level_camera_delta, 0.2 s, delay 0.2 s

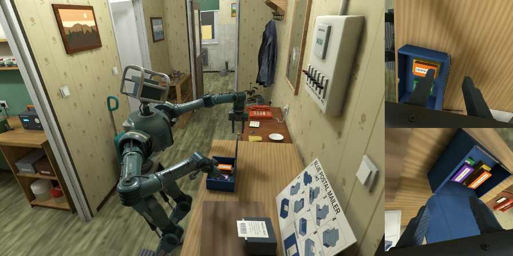R 82 695 884, 43 74 51, -58 -20 79, 62. L 235 622 1181, -3 99 -10, 97 0 -24, 44. Base. Camera 856, -3 44 90, 100 7 0

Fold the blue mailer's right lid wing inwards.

R517492467511476477500 L491505464502500500500 B500500500
